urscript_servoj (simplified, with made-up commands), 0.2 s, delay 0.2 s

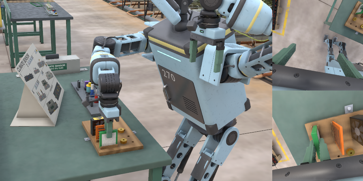R joints 116 -9 -100 65 -83 82 -97, 495 109 75, 0 0 -100, -17 -99 0, 11. L joints 30 118 35 116 -44 110 -138, 282 367 402, 0 0 -100, 0 -100 0, 110. Torso joints 438. Base. Camera 1077 1249 754, -49 -79 -36, -86 51 4
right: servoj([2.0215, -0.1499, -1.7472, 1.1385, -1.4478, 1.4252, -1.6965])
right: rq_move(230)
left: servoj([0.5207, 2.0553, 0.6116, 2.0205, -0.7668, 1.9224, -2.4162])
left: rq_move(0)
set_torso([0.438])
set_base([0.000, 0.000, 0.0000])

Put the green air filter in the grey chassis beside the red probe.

right: servoj([2.1353, -0.0819, -1.6966, 1.2343, -1.3700, 1.4947, -1.6732])
right: rq_move(236)
left: servoj([0.5198, 2.0574, 0.6123, 2.0209, -0.7657, 1.9210, -2.4155])
